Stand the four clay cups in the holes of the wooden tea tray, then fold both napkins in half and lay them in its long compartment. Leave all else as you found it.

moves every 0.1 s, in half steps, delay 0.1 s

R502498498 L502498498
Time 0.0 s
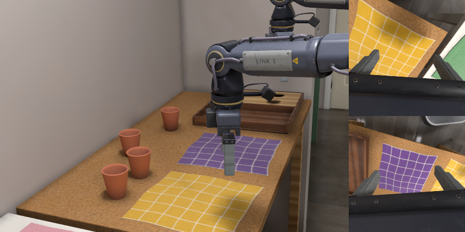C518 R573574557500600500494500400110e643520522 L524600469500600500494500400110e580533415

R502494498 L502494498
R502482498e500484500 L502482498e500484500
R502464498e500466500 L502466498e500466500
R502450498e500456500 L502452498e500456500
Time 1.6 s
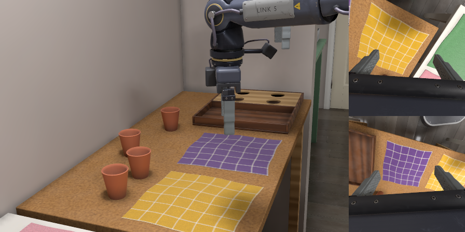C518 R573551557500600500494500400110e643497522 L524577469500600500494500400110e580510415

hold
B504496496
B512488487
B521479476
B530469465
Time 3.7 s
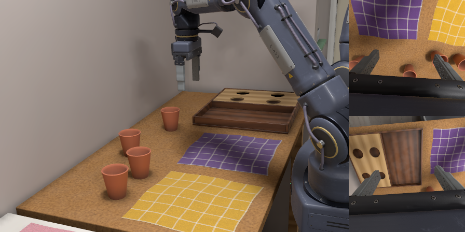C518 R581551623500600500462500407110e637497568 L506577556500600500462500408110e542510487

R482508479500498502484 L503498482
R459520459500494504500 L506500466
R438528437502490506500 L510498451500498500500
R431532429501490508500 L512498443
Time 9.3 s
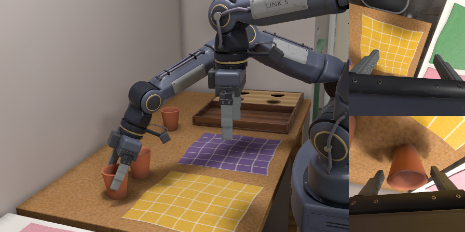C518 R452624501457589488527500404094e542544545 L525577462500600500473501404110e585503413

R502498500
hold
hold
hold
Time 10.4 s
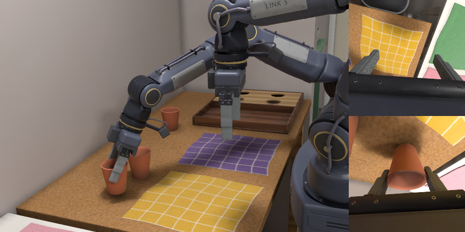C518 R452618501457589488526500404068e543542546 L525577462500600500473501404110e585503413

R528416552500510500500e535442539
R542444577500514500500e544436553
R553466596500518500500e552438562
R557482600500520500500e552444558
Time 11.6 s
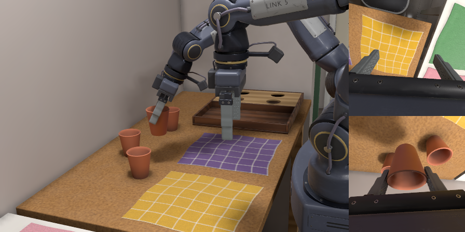C518 R481600554455589505490500401068e574512573 L525577462500600500473501404110e585503413

R557500600500522500500
R557500600500522498500
R559502603500522498500e546490529
R557502600500522500500e546492529
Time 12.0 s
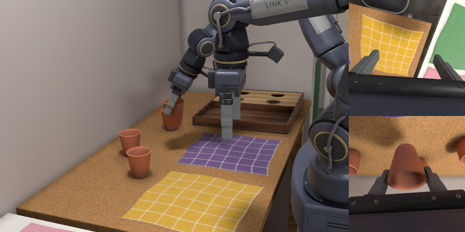C518 R492601575456589512474500403068e584508579 L525577462500600500473501404110e585503413

R557502600500522500500
R557502598500522500500
R557500598502522500500
R557500600502522500500
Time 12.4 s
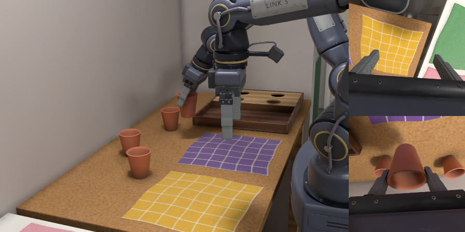C518 R504602596459589518459500409068e594506584 L525577462500600500473501404110e585503413

R557502598500522500500
R557502598500522500500
R557500598500522500500
R559500601502524500500
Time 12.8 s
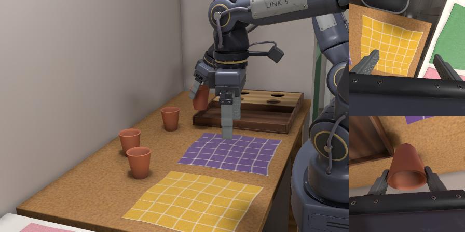C518 R516602618462589525444500417068e601506587 L525577462500600500473500404110e585503413

R557500598502522500500
R557500598500522498500
R557500598500522500500
R557502598500522500500
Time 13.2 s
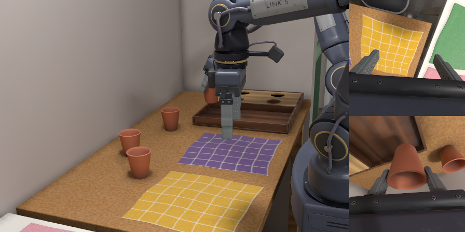C518 R528603639467589531431500427068e605507591 L525577462500600500473500404110e585503413

R561502601502522500500
R559500599502522500500
R557500598502522500500
R557500596500520500500
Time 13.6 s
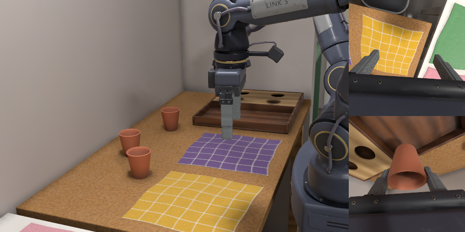C518 R540604661473589536421500439068e606510596 L525577462500600500473500404110e585503413

R559500599500520500500e509530539
R559500597500520500500
R559500599502520500500
R555500594502520500500
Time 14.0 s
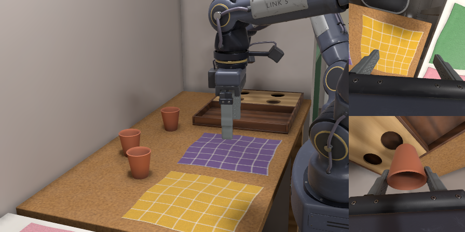C518 R552604682479589540412500452068e608516604 L525577462500600500473500404110e585503413

R557504594502520500500
R554508588502518500500
R539520565502514500500
R525528538500508500500
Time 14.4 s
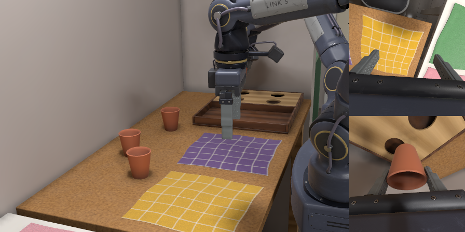C518 R564606702484589543406501465068e607526612 L525577462500600500473500404110e585503413

R511520515500504500500
hold
R500496498502500500500
hold
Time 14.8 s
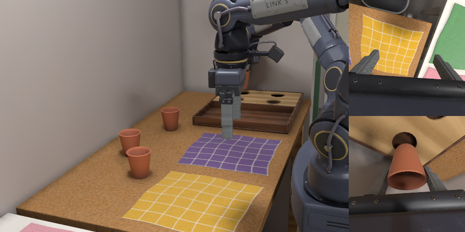C518 R567610708486589543405501469068e606531616 L525577462500600500473500404110e585503413

hold
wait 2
R500496494
hold
hold
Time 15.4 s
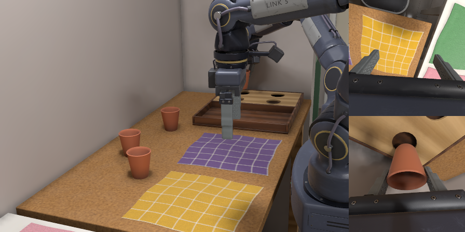C518 R567610708486589543405501468068e606530616 L525577462500600500473500404110e585503413

R500496496
hold
hold
R504514496
R508530495
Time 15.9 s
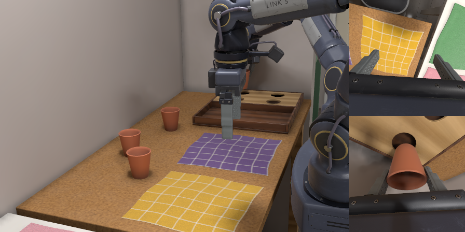C518 R566610707486589544405501468068e606530615 L525577462500600500473500404110e585503413

R506538494
R504536496
R502532498
R502530498500500500513
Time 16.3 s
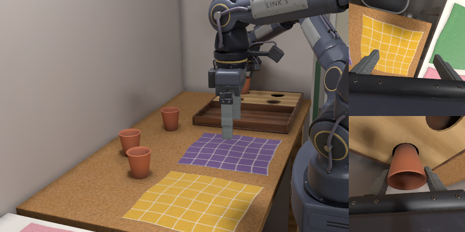C518 R568619707486589543405501468068e606532617 L525577462500600500473500404110e585503413

R500516498
hold
hold
hold
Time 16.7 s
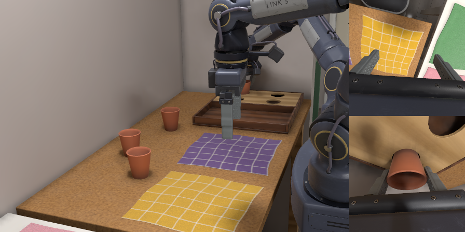C518 R568622707486589543405501468071e605534618 L525577462500600500473500404110e585503413

hold
hold
hold
R505470486
R506444470
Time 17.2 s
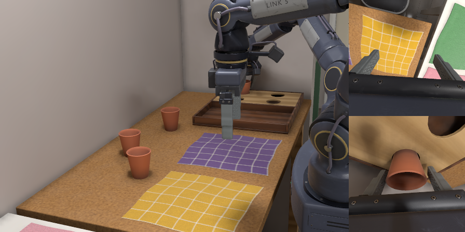C518 R568622707486589543405501468081e605534618 L525577462500600500473500404110e585503413

R498426452500496500500
R483426437498492498500
R458444423494486498500
R436470415492482495512
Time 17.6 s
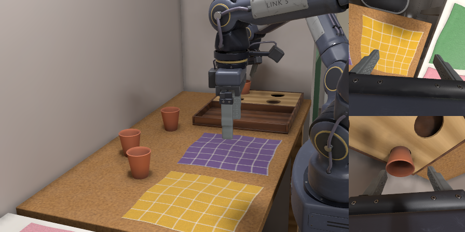C518 R565607696485589542406501465081e608523610 L525577462500600500473500404110e585503413

R424490414492480493500
R418496414494478494500e481486481
R418500414492478495500
R420502418492478495500
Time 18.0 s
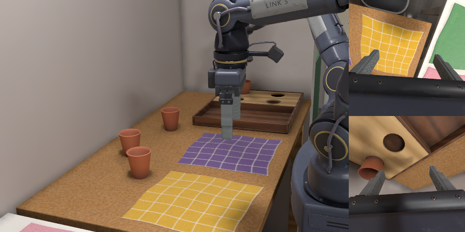C518 R549605678483592535413503451094e605517604 L525577462500600500473500404110e585503413

R418504418492478495500
R416504416492478495500
R418502416492478495500
R420504418494478496500
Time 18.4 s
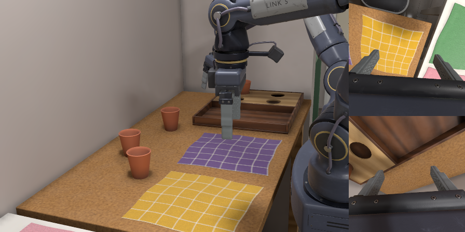C518 R531606660481594527422503437093e599516601 L525577462500600500473500404110e585503413

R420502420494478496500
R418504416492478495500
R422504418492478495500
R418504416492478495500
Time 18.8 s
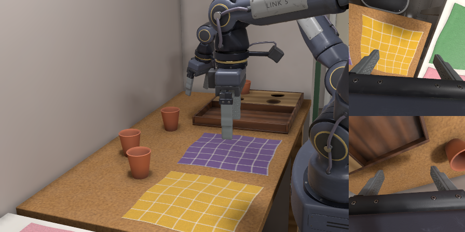C518 R514607643481596519434502425093e590518599 L525577462500600500473500404110e585503413

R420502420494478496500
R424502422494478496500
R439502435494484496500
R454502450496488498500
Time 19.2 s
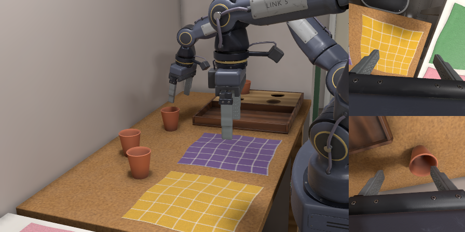C518 R497608626482598512446501416093e578523596 L525577462500600500473500404110e585503413

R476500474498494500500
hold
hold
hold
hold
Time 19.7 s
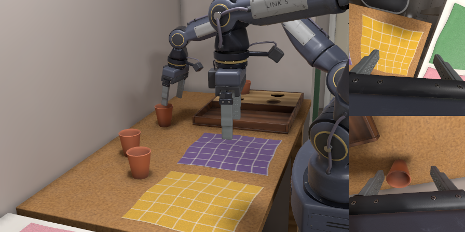C518 R492608622483598510449500414093e573525595 L525577462500600500473500404110e585503413

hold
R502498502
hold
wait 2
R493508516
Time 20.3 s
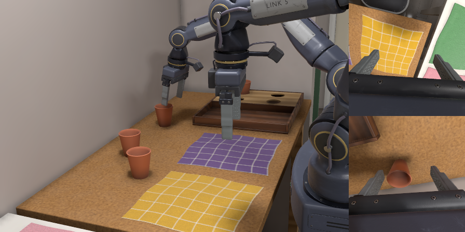C518 R492608622483598510449500414093e574525595 L525577462500600500473500404110e585503413

R479518535500502500500
R470526550500504498500
R468532554500506498500
R475542540
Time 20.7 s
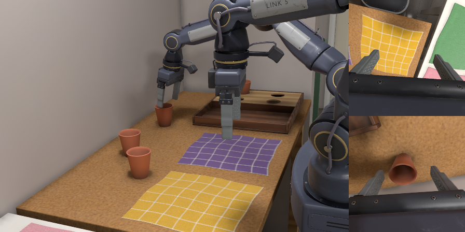C518 R487613630484598510448500415093e569532597 L525577462500600500473500404110e585503413

R484548521
R491544509
R494538506
R496522502
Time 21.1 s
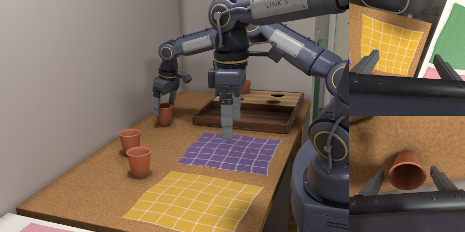C518 R483622635484598510447500415093e563543599 L525577462500600500473500404110e585503413

R500508500
hold
R502498498500500502464
hold
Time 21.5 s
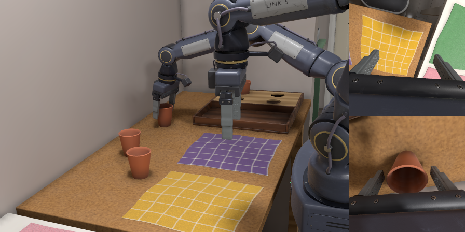C518 R483625635484598511447500415093e562545599 L525577462500600500473500404110e585503413

R502498500500500500500
hold
hold
R502498498
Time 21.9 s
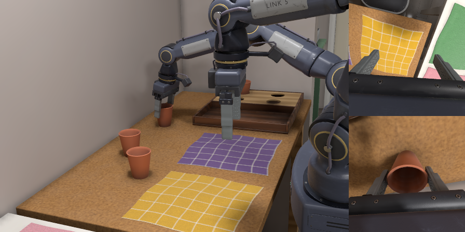C518 R483625635483598510447500415069e562545599 L525577462500600500473500404110e585503413

R502498498
hold
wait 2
R504474500
R510448503500502500500e514482503
